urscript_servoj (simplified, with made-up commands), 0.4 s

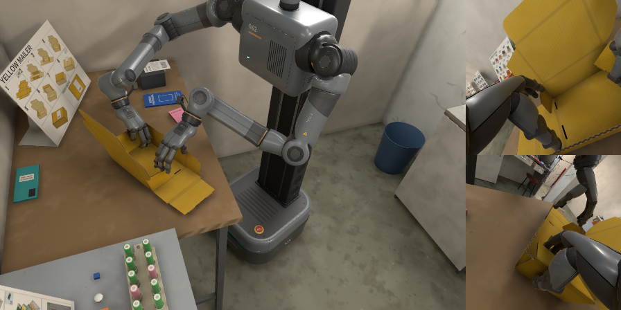R joints 27 60 -36 100 96 -67 -70, 521 -226 837, 9 1 -100, -9 100 0, 47, tips 16 17 123, 27 85 124, 6 77 124, -14 43 57. L joints 22 11 -57 106 -21 -94 72, 505 -23 894, 17 3 -98, -96 -20 -18, 96, tips 17 10 123, 29 -105 123, 6 -103 123, -17 -101 120. Torso joints 672. Base. Camera 908 673 1743, -48 -49 -72, -75 66 5
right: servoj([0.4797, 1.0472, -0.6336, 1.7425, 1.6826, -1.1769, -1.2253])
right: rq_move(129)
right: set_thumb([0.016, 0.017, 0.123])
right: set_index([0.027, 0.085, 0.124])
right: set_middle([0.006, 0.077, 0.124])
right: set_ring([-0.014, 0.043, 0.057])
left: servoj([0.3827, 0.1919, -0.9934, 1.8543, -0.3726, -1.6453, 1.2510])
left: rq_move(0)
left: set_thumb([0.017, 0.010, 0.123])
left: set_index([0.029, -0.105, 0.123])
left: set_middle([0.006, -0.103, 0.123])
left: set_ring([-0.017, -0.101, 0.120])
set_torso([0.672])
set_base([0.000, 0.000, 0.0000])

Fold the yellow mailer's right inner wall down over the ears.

right: servoj([0.4746, 1.0448, -0.6317, 1.7390, 1.6889, -1.1738, -1.2343])
right: rq_move(174)
right: set_thumb([0.022, 0.047, 0.116])
right: set_index([0.026, 0.070, 0.123])
right: set_middle([0.006, 0.070, 0.122])
right: set_ring([-0.013, 0.043, 0.057])
left: servoj([0.3833, 0.1903, -0.9925, 1.8528, -0.3701, -1.6482, 1.2490])
left: set_thumb([0.017, 0.037, 0.107])
left: set_index([0.032, -0.130, 0.106])
left: set_middle([0.006, -0.130, 0.108])
left: set_ring([-0.020, -0.127, 0.107])
set_base([0.000, 0.000, 0.0001])
